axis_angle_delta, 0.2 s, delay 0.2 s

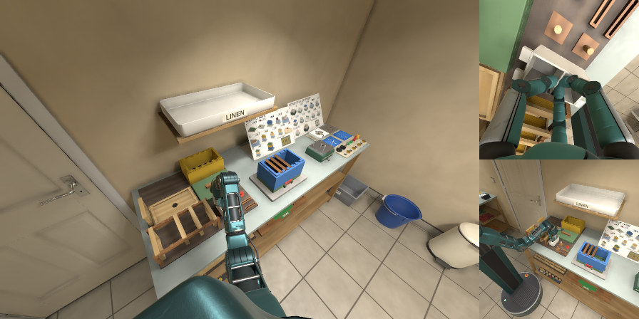R 265 482 956, 0 0 -100, 1 -100 0, 1, tips 0 -12 152, 7 4 152, -6 4 152. Base. Head 55 42. Camera 78 69 1641, 43 61 -67, 82 -57 0

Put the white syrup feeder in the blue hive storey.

position: 3.9 0.0 6.5; rotation: -0.74 0.61 -0.27 0.1; gripper: 0.1; thumb: 0.0 0.6 -0.3; index: -0.8 -0.5 -0.5; middle: 0.9 -0.5 -0.5
base: 0.0 0.0 0.0
